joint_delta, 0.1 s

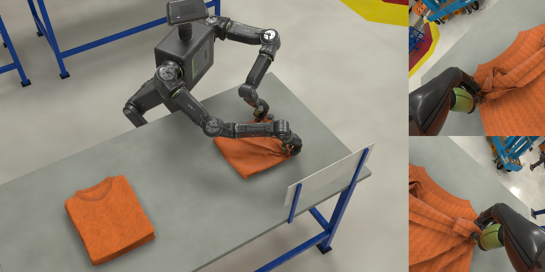R joints 69 15 -49 50 67 -78 -35, 634 -118 41, -9 -14 -99, 52 84 -16, 3, tips 16 40 123, 21 59 125, 4 58 125, -13 54 122, -28 56 110. L joints 97 4 -108 96 -99 95 -32, 430 -5 40, -10 -15 -98, -54 -82 18, 0, tips 16 -43 123, 21 -57 125, 4 -56 125, -12 -55 121, -28 -57 109. Torso joints 353. Base. Camera 977 -1438 1721, -33 55 -77, 87 50 -1

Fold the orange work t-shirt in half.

R492502507506505513497508t499492501i500503500m500504500r500508500l500506500 L503498491501490502499518t499513502i500494500m500494500r500492500l499493500 B500500500
